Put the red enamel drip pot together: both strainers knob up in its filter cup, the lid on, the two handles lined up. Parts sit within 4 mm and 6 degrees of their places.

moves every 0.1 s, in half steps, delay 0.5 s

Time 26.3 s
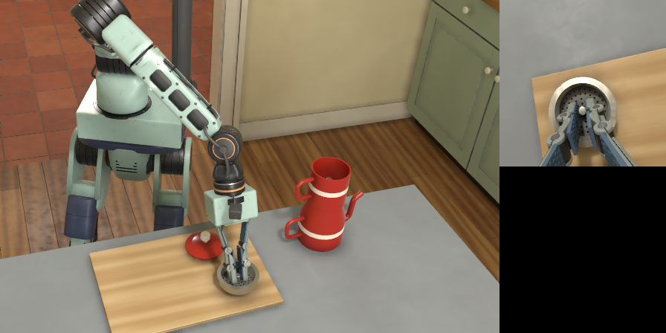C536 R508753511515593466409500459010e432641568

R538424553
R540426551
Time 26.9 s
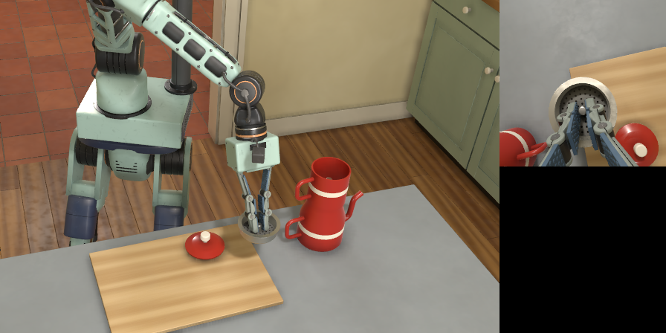C536 R519730526515593466409500459010e434629581

R547474561504468507500
R541484555504466507500
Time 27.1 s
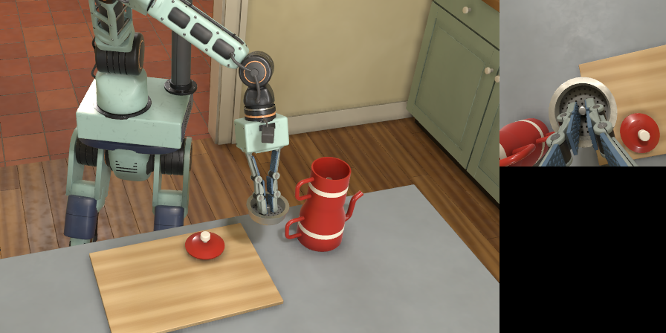C536 R525719533515593466409500458010e435627585

R535494547503468506500
R531498540504470504500
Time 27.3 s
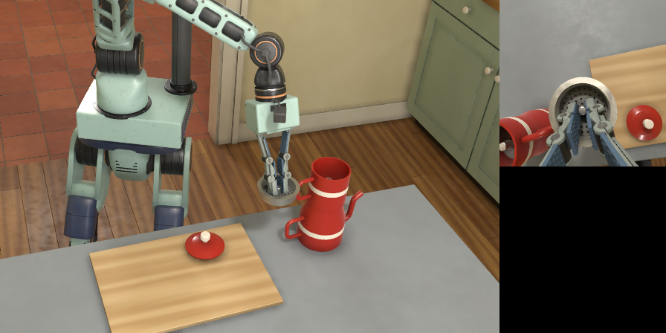C536 R528714538516593467411499455010e437625587

R524502530503478503500
R515502519501484501500
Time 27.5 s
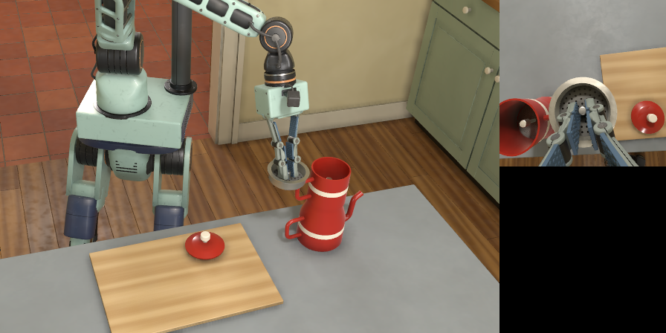C536 R535710547517594471418497442010e439626587

hold
R501500501
